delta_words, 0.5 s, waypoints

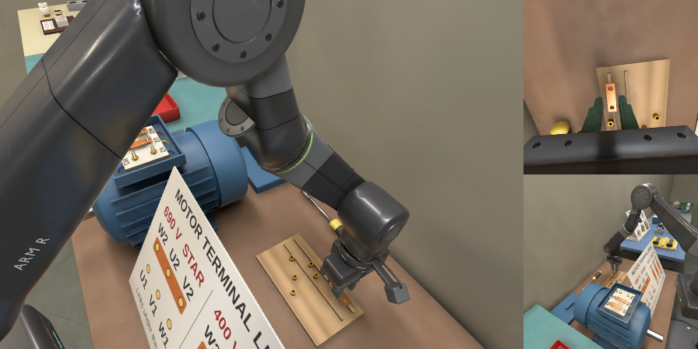R 167 583 281, 0 100 0, -87 0 -49, 23. Base. Camera 629, 1 70 71, 100 -1 0

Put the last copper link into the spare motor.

R left 3 down 17 away 1 cw 1 B500500500
